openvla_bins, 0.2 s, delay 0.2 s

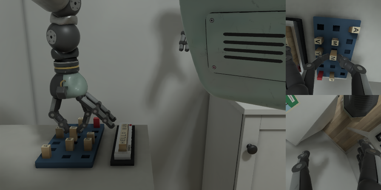R 202 -185 946, -1 96 27, -62 21 -76, 126, tips 0 -75 145, 23 74 147, 0 74 147, -23 74 147. L -184 84 662, 2 96 27, -100 3 -2, 14, tips 0 16 145, 23 -103 128, 0 -15 147, -23 -103 129. Base. Camera 325, 1 -96 -27

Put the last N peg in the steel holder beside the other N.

128 128 128 128 128 128 255 128 128 128 128 128 128 128 128 128 128 128 128 159 121 143 125 128 127 0 128 128 128 128 128 128 128 128 128 128 128 128 128 128 128
